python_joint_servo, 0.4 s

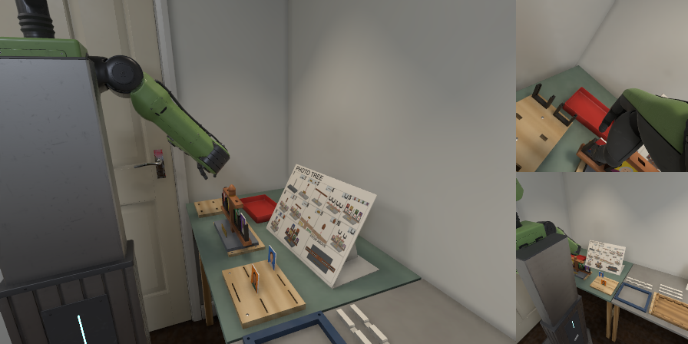R joints -9 42 118 -113 92, 342 -446 211, -6 -9 -99, 5 -99 9, 13, tips 15 27 124, 15 66 125, 6 44 75, -10 40 66. Torso joints 846. Base. Camera -819 -194 558, 89 -37 -28, -39 -92 -3
arm.servo_j([-0.152, 0.741, 2.067, -1.973, 1.601])
arm.gripper.move(0.013)
arm.move_thumb(0.015, 0.027, 0.124)
arm.move_index(0.015, 0.066, 0.125)
arm.move_middle(0.006, 0.044, 0.075)
arm.move_ring(-0.010, 0.040, 0.066)
torso.move(0.846)
base.move(0.000, 0.000, 0.000)

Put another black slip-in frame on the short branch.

arm.servo_j([-0.085, 0.717, 1.912, -1.776, 1.337])
